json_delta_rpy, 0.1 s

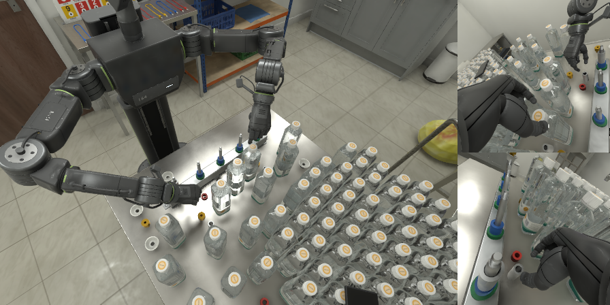R 508 -120 90, -18 10 -98, 50 87 0, 18, tips 12 18 104, 13 61 105, 6 37 62, -8 34 55, -18 33 49. L 525 121 249, -10 -10 -99, -75 67 0, 21, tips 13 -16 105, 13 -63 106, 5 -36 62, -8 -34 55, -18 -33 50. Base. Camera 831 -242 823, -43 38 -82, 64 77 3

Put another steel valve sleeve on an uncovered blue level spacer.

{"right": {"position": {"x": 0.0, "y": -0.3, "z": 0.1}, "rotation": {"roll": 0.0, "pitch": -0.3, "yaw": -0.1}}}
